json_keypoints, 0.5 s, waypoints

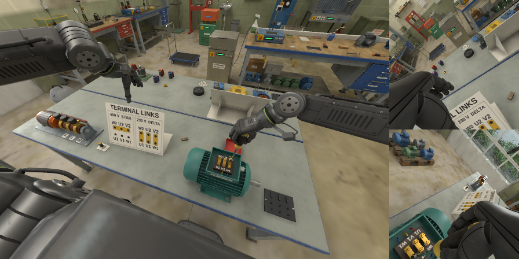R 447 -44 398, 2 -3 -100, -20 98 -4, 21, tips 13 21 104, 17 52 104, 3 56 104, -11 50 102, -23 52 92. L 442 370 528, 0 0 -100, -98 -21 0, 81, tips 13 10 103, 18 -89 104, 3 -90 105, -11 -90 102, -24 -88 86. Base. Camera 125 27 803, 61 21 -76, 33 -94 0
{"right": {"points": [444.5, -39.4, 518.2, 451.1, -63.6, 399.1, 442.9, -23.6, 397.5], "thumb": [12.6, 20.7, 104.1], "index": [17.0, 52.4, 104.1], "middle": [3.1, 55.8, 104.1], "ring": [-10.9, 49.9, 101.8], "little": [-22.8, 51.9, 91.8]}, "left": {"points": [442.2, 370.1, 647.9, 392.9, 359.5, 528.0, 491.3, 380.5, 527.9], "thumb": [12.6, 10.4, 103.3], "index": [17.7, -89.0, 104.3], "middle": [3.4, -89.5, 105.2], "ring": [-10.5, -90.1, 102.1], "little": [-23.7, -87.9, 85.7]}, "base": [0.0, 0.0, 0.000]}

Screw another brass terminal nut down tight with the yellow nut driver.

{"right": {"points": [449.5, -34.9, 515.6, 438.8, -48.0, 396.1, 457.3, -29.5, 395.3], "thumb": [14.3, 47.7, 94.0], "index": [17.0, 41.5, 100.1], "middle": [4.2, 42.3, 98.8], "ring": [-11.0, 50.4, 102.1], "little": [-22.8, 52.8, 91.8]}, "left": {"points": [443.2, 370.9, 647.3, 393.9, 360.3, 527.4, 492.3, 381.3, 527.3]}, "base": [-0.1, 0.0, 0.000]}
